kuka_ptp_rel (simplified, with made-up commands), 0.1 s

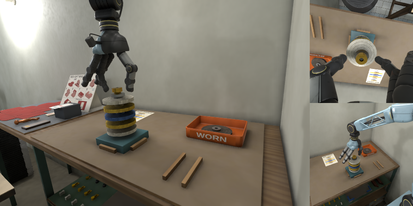R joints 18 17 35 108 -12 58 -74, 631 109 223, 0 0 -100, -9 100 0, 83, tips 0 -55 176, 30 125 157, 0 51 178, -30 125 157. Torso joints 478. Base. Camera 230 -311 278, 81 54 -22, 54 -84 -7

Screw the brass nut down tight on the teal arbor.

PTP_REL {A1 1.29, A2 0.28, A3 1.60, A4 0.04, A5 -0.63, A6 0.08, A7 -8.22}
GRIP(63.4)
SET_thumb({thumb_x 0.0, thumb_y 3.0, thumb_z 0.0})
SET_middle({middle_x 0.0, middle_y -3.7, middle_z 0.0})
